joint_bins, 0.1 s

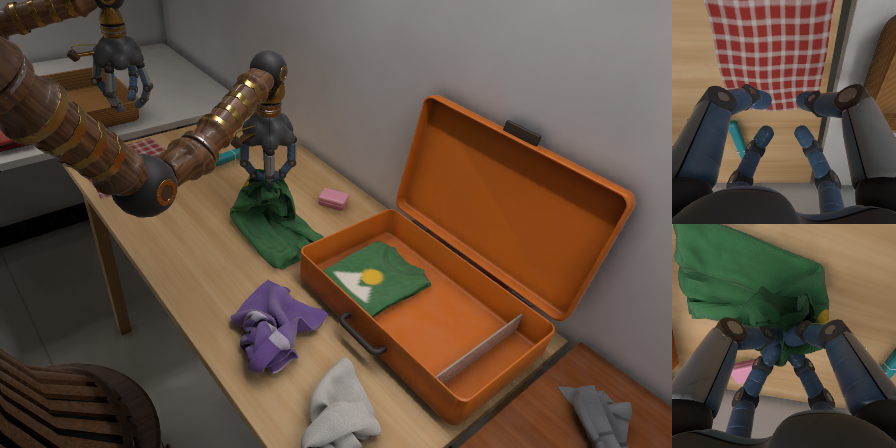R joints -15 30 -12 78 6 -107 -34, 693 20 124, 0 0 -100, 48 88 0, 11, tips 0 -16 175, 14 0 173, -1 15 174, -12 -3 172. L joints 92 47 -93 116 49 -106 -25, 506 464 190, 0 0 -100, -72 70 0, 50, tips 0 35 179, 35 0 179, 0 -34 179, -34 0 179. Torso joints 480. Base. Camera 101 -931 850, 52 59 -61, 79 -61 8

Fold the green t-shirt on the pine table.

126 133 126 121 129 129 123 0 128 128 128 128 128 128 128 128 128 128 128 128 128 128 128 128 128 128 128 65 128 128 128 128 128 128 128 128 128 128 128 128 128 128 128 128
